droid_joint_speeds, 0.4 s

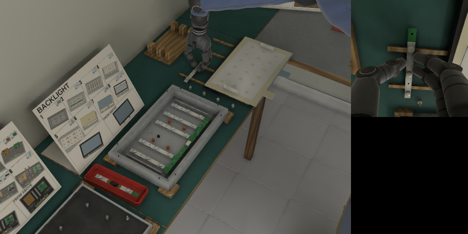R joints 89 34 -122 49 -63 19 -71, 963 -527 30, 0 -1 -100, -100 -2 0, 12, tips 0 -18 177, 15 17 178, -15 17 178. Torso joints 755. Base. Camera 235 790 1304, 37 -57 -74, -84 -54 0

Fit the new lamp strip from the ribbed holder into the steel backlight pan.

[0.00, 0.00, 0.00, 0.00, 0.00, 0.00, 0.00, 1.00, 0.000, 0.017, 0.000, 0.000, -0.016, 0.000, 0.000, -0.016, 0.000, 0.000, 0.000, 0.000, 0.000]
